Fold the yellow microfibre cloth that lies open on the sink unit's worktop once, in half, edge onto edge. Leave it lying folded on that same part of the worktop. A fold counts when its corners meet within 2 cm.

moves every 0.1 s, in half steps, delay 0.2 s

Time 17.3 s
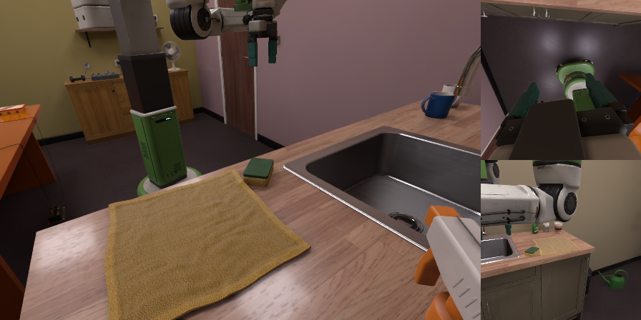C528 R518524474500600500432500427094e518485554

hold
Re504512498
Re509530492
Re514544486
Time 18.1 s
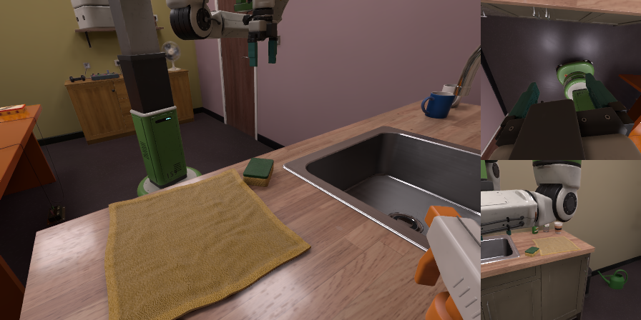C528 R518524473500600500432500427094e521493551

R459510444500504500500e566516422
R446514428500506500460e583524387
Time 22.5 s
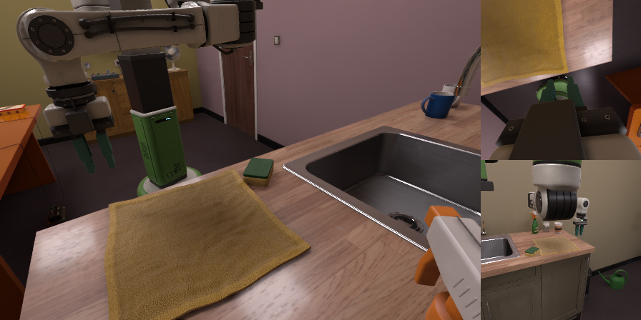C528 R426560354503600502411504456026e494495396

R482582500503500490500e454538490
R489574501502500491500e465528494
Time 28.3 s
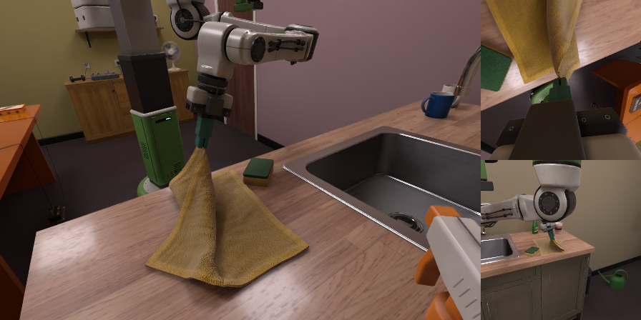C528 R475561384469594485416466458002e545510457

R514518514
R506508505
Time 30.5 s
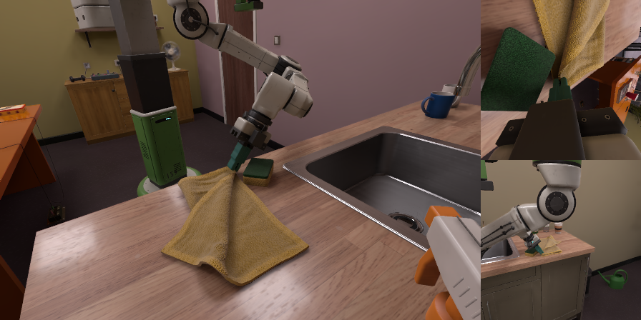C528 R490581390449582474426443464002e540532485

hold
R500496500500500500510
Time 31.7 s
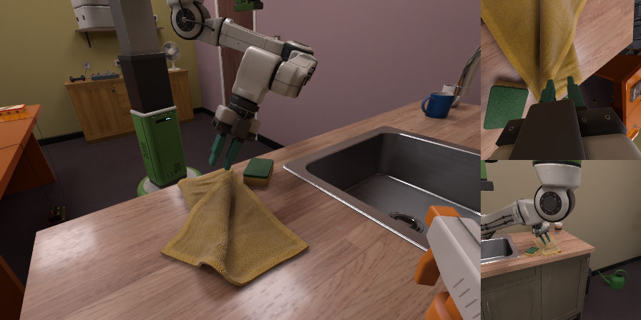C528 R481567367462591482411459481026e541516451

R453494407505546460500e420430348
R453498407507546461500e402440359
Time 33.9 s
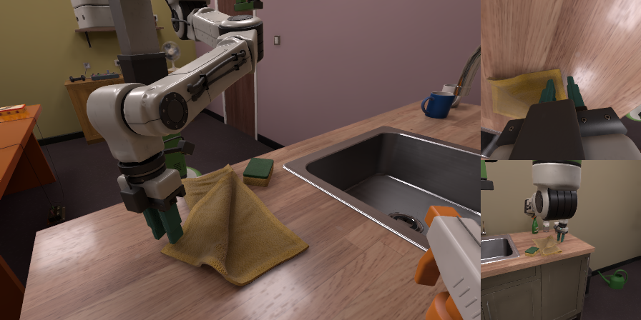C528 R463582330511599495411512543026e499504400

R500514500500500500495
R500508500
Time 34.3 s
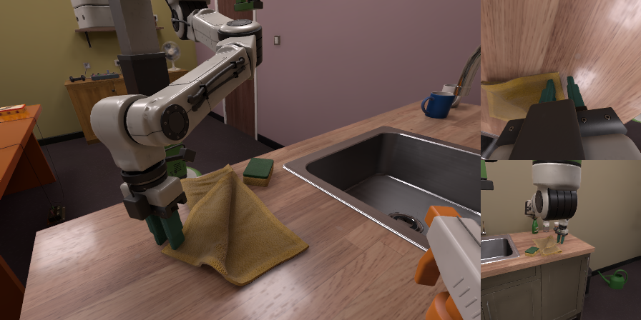C528 R463585330511599495411512544026e499505400

R504506498498500499487
R504504498
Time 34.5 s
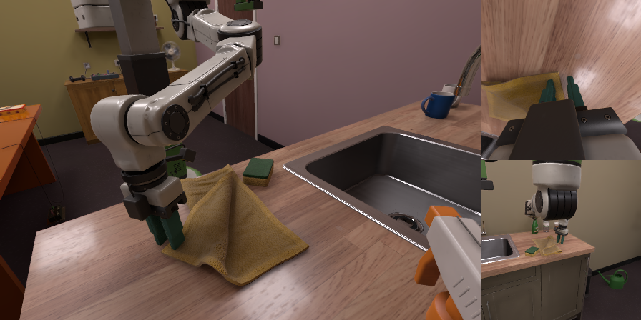C528 R463585330510599495411512544025e499505400

R503504500500500500495
R504504498
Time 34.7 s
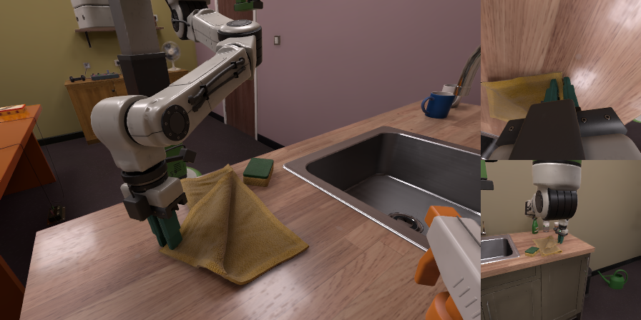C528 R463585329511599494411512544013e499505400

R506506500500500500497
hold
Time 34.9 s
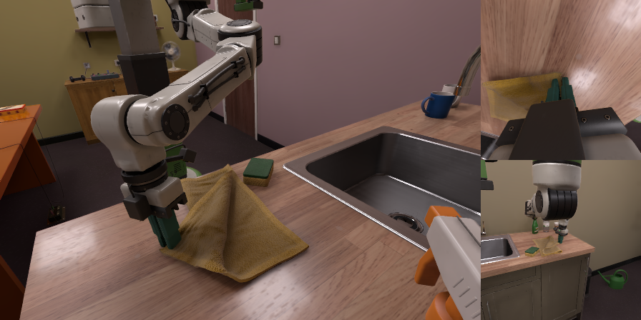C528 R464585329511599494411512544008e499505400

R503508503
R504508501
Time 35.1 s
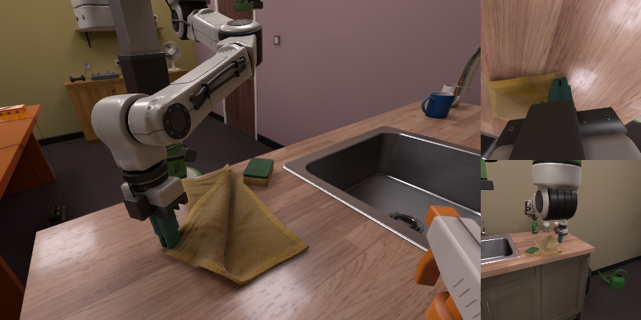C528 R464584329511599494411512544004e500505400

hold
R504508501
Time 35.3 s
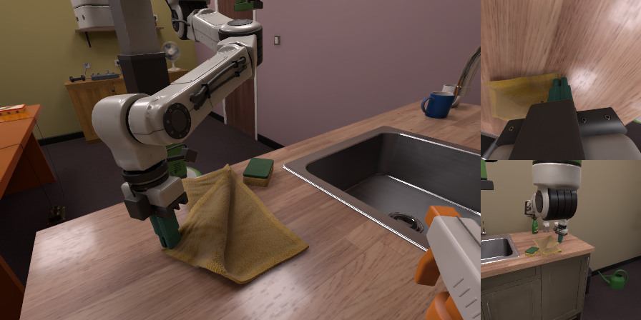C528 R464584329511599494411512544003e500505401

hold
R503508503
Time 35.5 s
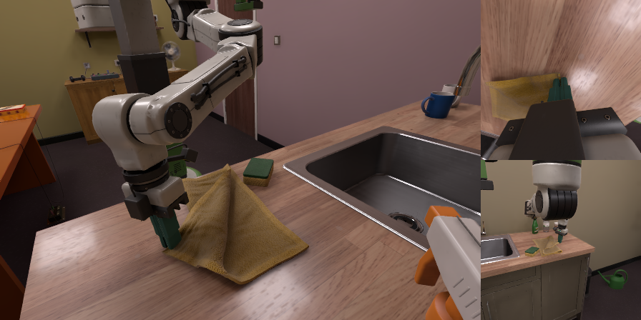C528 R464584329511599494411512544003e500505400

hold
R503504503
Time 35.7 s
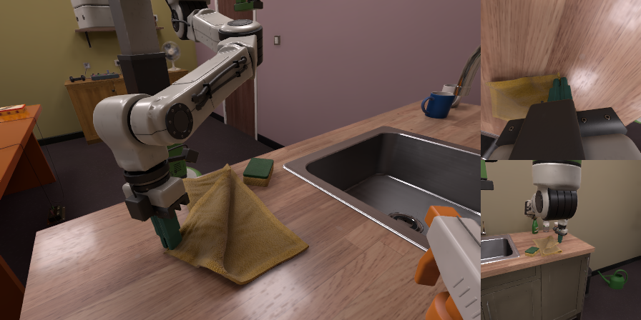C528 R464584328511599494411512544003e500505401

R503502503503500500500
R503492503505500504500
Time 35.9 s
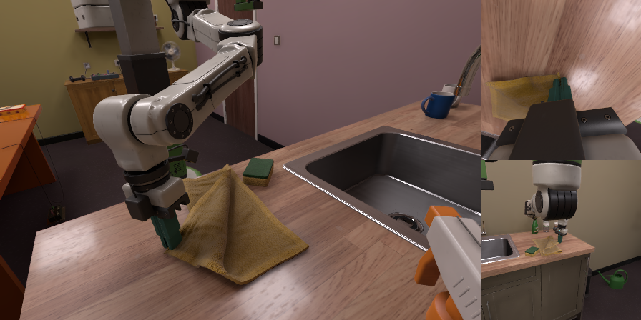C528 R465584329511599494411512544003e500505401

R502480501505500510500
R507468498507500514500
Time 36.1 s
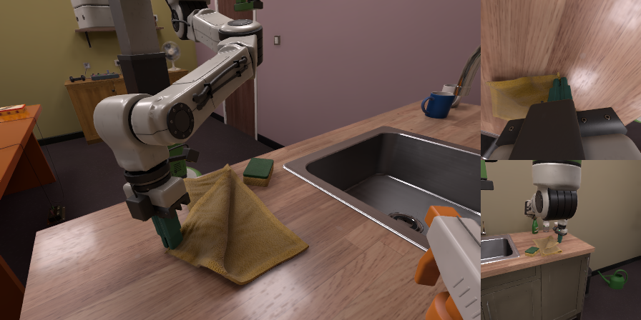C528 R465584329510599495411511544003e500505401

R510460495509500518500e508486499
R514462493508500515500
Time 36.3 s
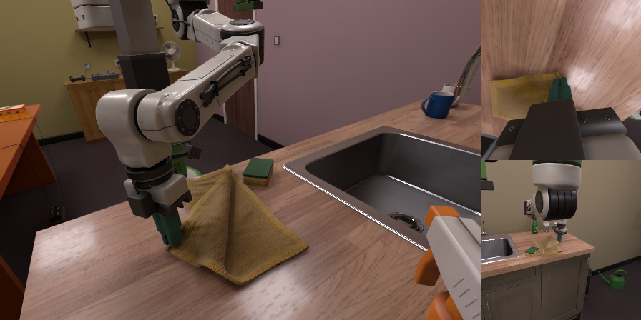C528 R465581329505600497410506544003e501505401

R514472493505500510500
R508486496503500505500
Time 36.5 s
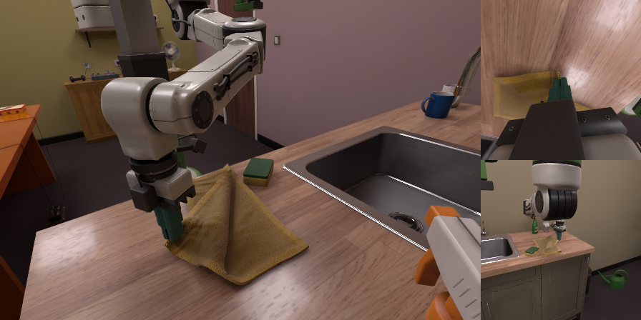C528 R466578328500600500410500544003e501504401

hold
hold
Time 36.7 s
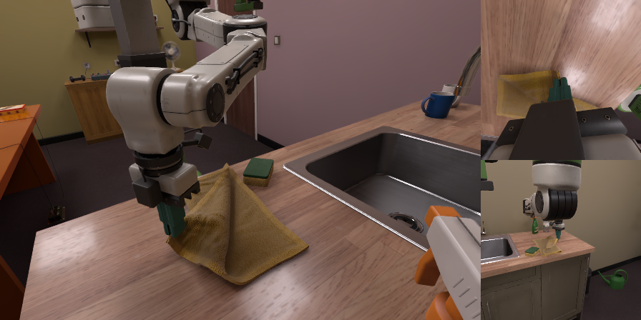C528 R468575327497600501410497544003e502503401

hold
R504490501500494503500
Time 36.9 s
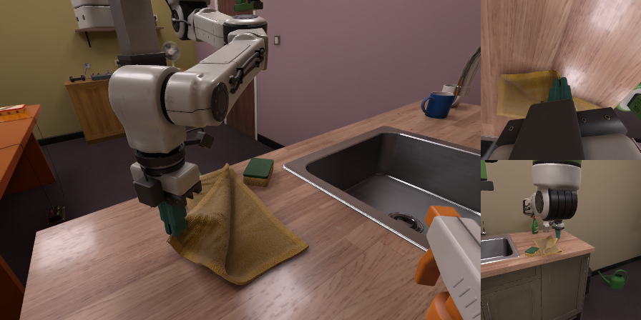C528 R468575327497600502410497544003e502503401

R510480501500490506500
R520468501499484510500
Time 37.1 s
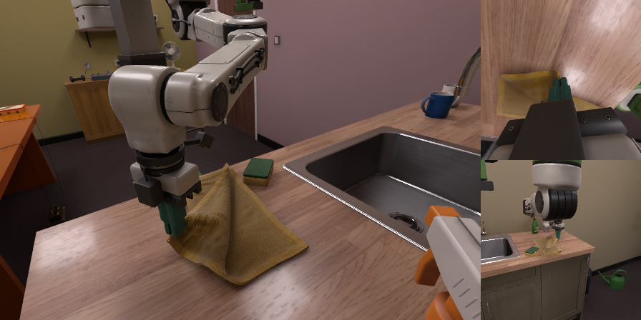C528 R468574327496600502410496543003e502503401

R527462502500478513500
R540456502500472516500
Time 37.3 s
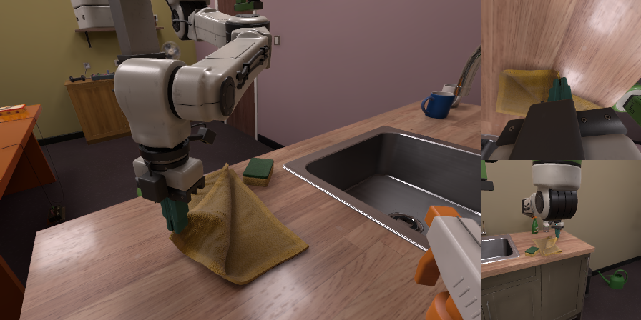C528 R470571327493600501408493538003e505502403

R550456503500470518500
R560460504500468518500
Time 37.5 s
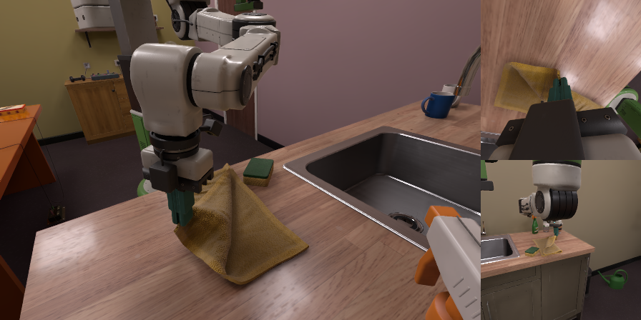C528 R474567328488599500405488529003e509501405

R566468503500466518500
R568480503500466518500
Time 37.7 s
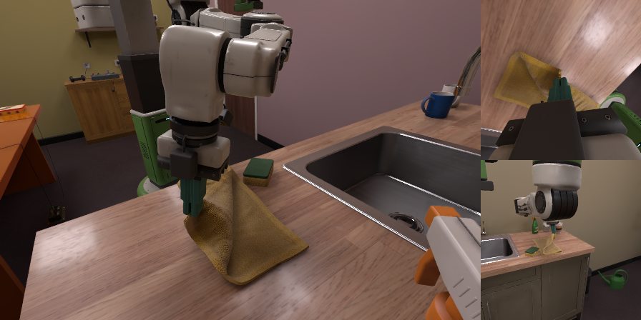C528 R480563328481598498403482518003e514501408

R570490504502466520500e537508534
R573502504502468520500
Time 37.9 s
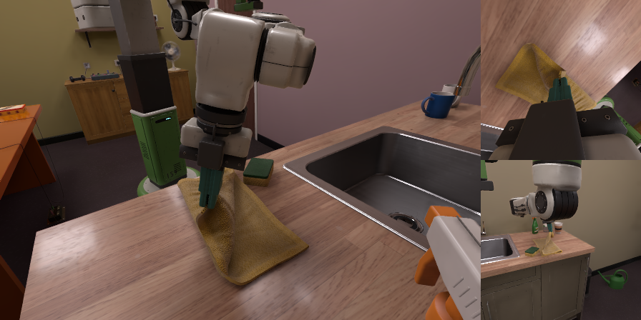C528 R487560328475597496403475506003e518502412

R573510504500468518500
R569522506500466518500
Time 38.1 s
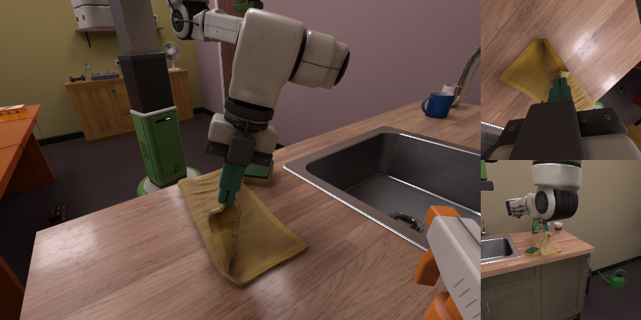C528 R493560329470595494405470497003e520502414

R564532505500466518500
R557540501500466518500
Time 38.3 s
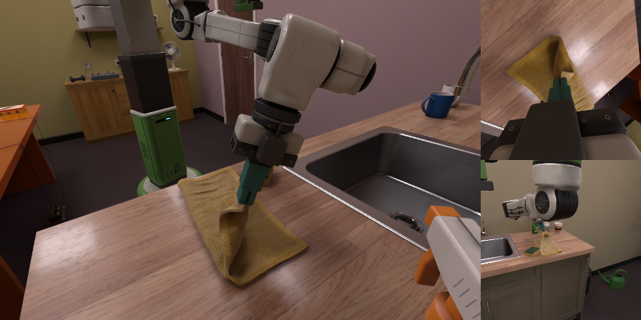C528 R502562329464593489409462483003e524506418

R551546502499468517500
R541548504498476514500
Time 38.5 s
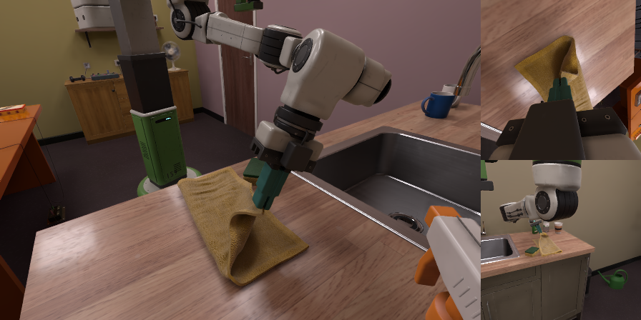C528 R508566330459590484414456473003e525510421

R536548504499484510500
R523540501
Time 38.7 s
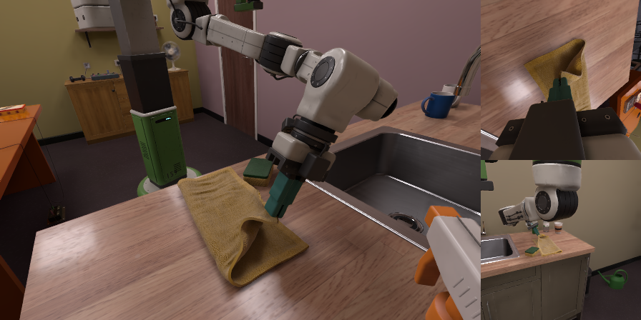C528 R513571330456587480420451465003e525514423

R516530500500496500500
R508516499
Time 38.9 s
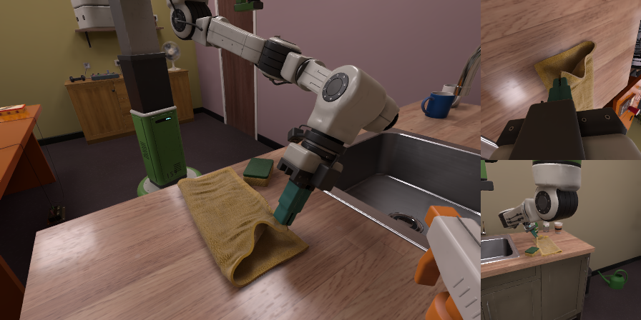C528 R516576330455586478422450462003e524517423

hold
hold
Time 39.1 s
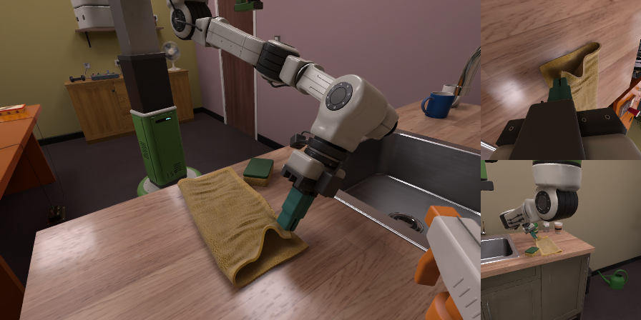C528 R517578330455587478422450462003e524517423

R499500502
hold
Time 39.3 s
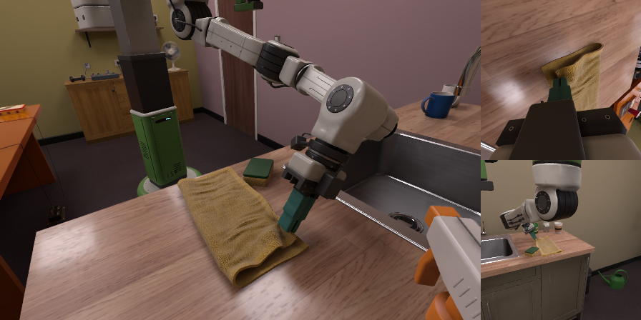C528 R517578330455587478422450462003e524517423

hold
hold
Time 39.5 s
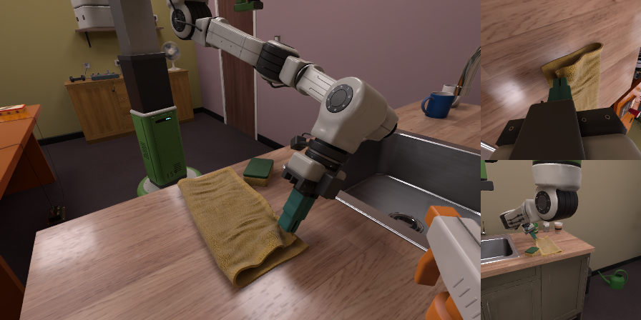C528 R517578330455587478422450462003e524518423

R508506499
R518512497
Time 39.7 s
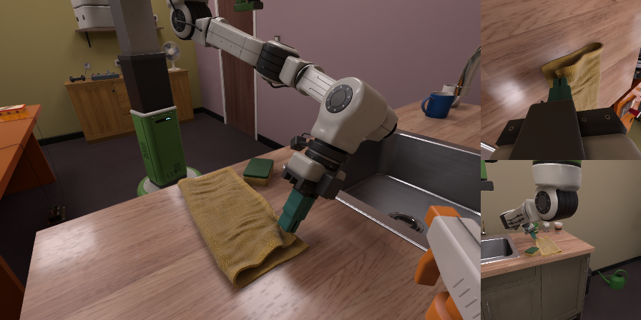C528 R517578330455587478422450462003e524518423

R520516496
R515514497500498500513
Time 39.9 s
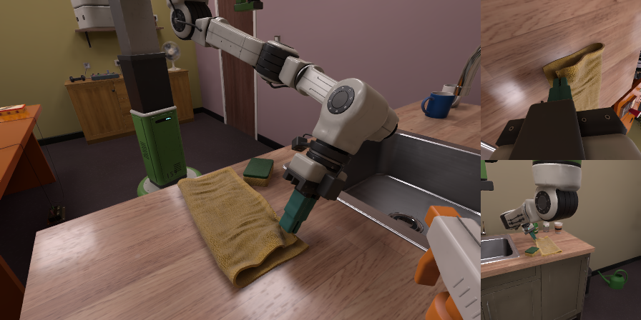C528 R518579330455587478422450462003e523518422

R508508496
R500500497
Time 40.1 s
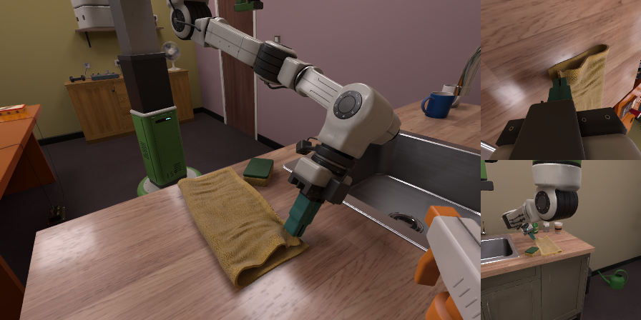C528 R520581329455587478422450462003e521518420

R494494495
R494494498
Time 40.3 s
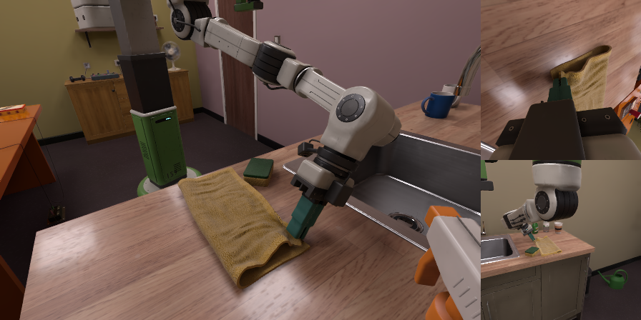C528 R521582329455587478423450461003e521518420

hold
R499496502500500500534
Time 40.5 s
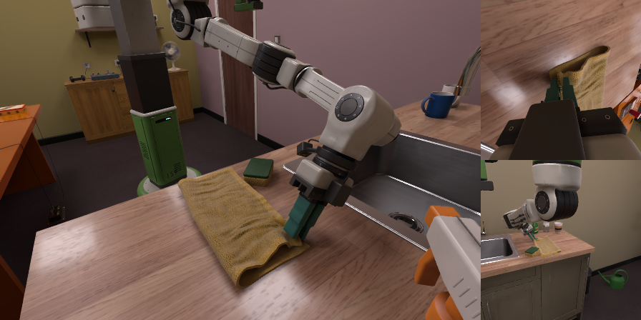C528 R520581329455587478423450461016e521518420

R506486505
R512470508500500497500
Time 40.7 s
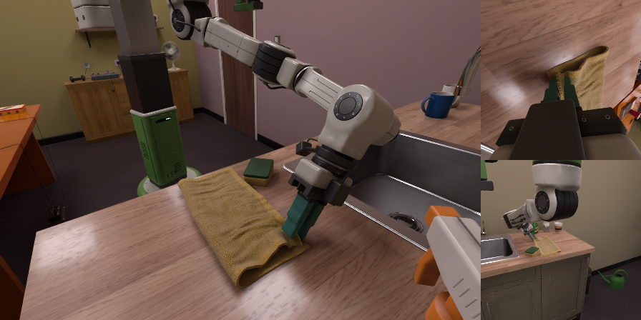C528 R520581329456587477423450461020e521518420

R515452513505500488500e533464517
R514440520514500475500
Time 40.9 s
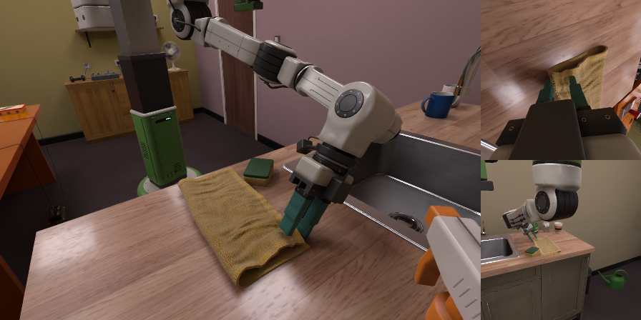C528 R521578330456587477422451461043e523516421

R511434525521500460500
R502436525524500450500
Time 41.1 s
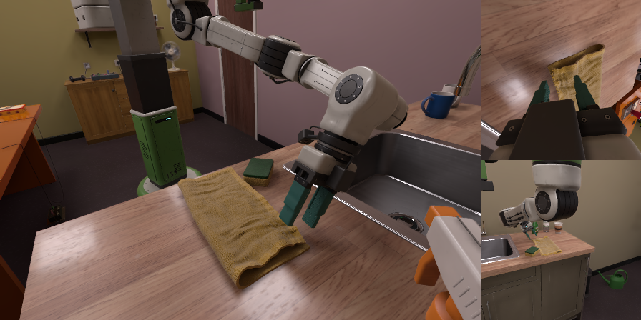C528 R522572331463591481419459459050e527511423

R495440525525500453500
R489444522521500460500
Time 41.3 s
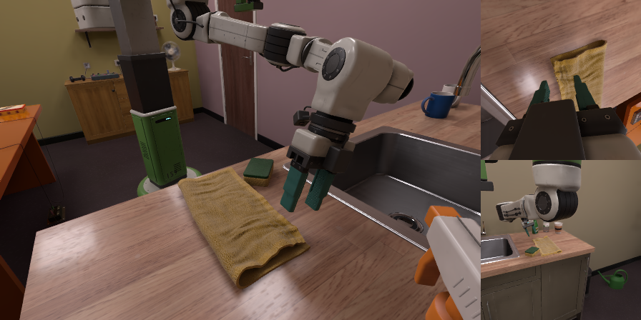C528 R523566334480597489413477456050e528503423

R487456515514500475500
R484468510508500488500
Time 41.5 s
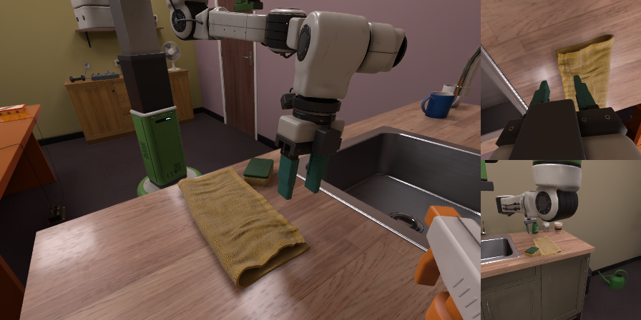C528 R522561336491600495411490455050e528499422

R490484505
hold
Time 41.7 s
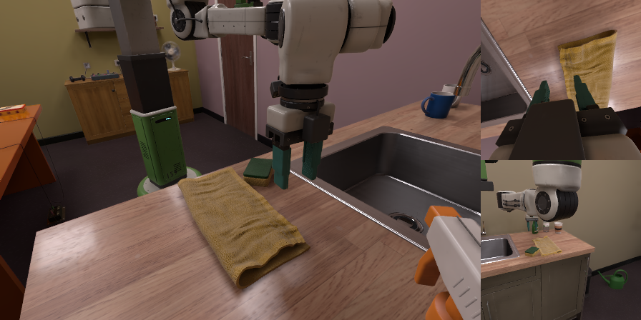C528 R520556337500600500411500455050e528492420

hold
hold
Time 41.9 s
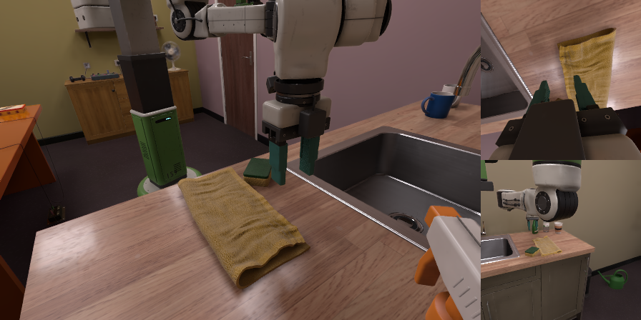C528 R520556338500600500411500455050e528492420

hold
hold
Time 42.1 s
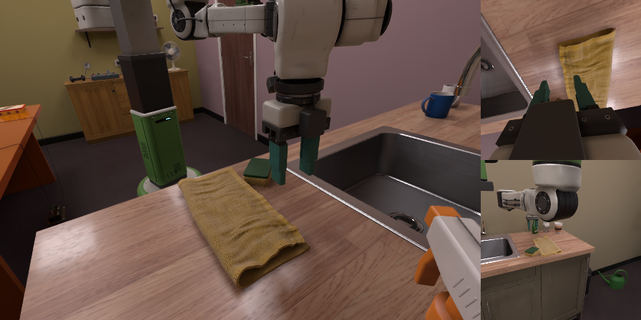C528 R520556338500600500411500455050e527492420

hold
hold
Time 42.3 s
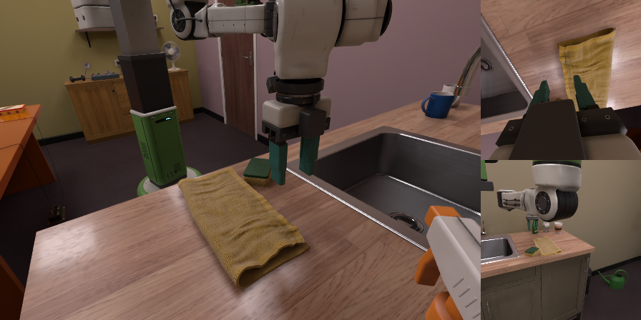C528 R520556338500600500411500455050e527492420

hold
hold
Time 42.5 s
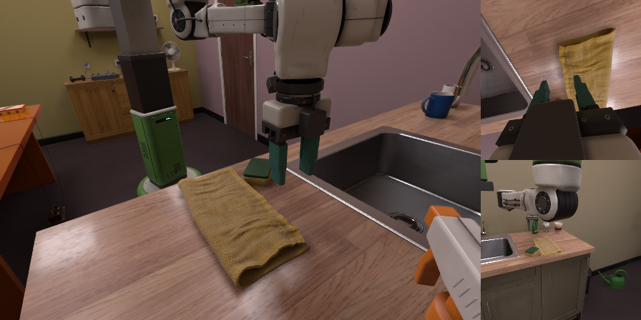C528 R520556338500600500411500455050e527492420

hold
R499498502
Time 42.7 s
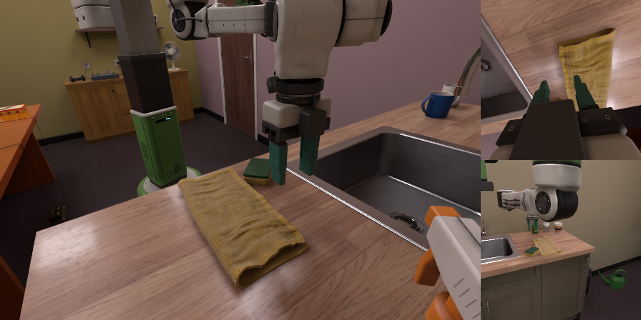C528 R520556338500600500411500455050e527492420

hold
hold
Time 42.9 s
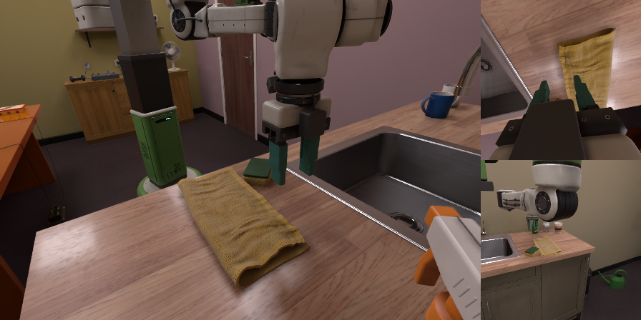C528 R520556338500600500411500455050e527492420

hold
hold
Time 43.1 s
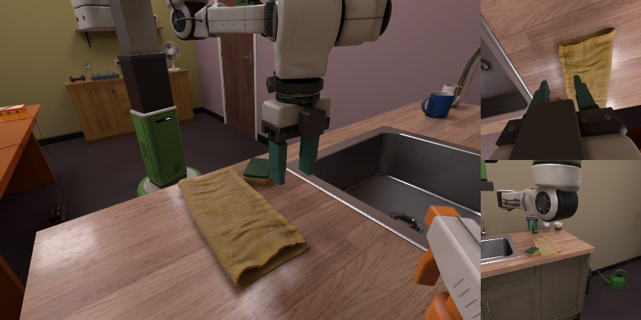C528 R520556338500600500411500455050e528492420

hold
hold
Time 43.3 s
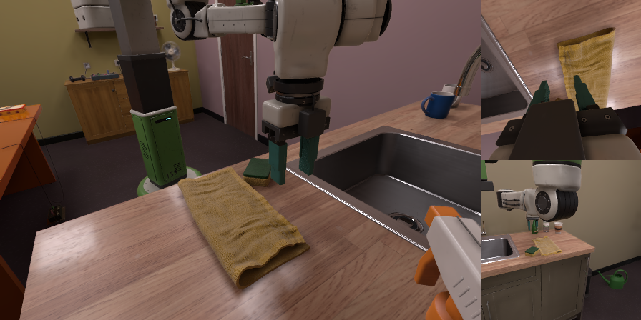C528 R520556338500600500411500455050e528492420

done
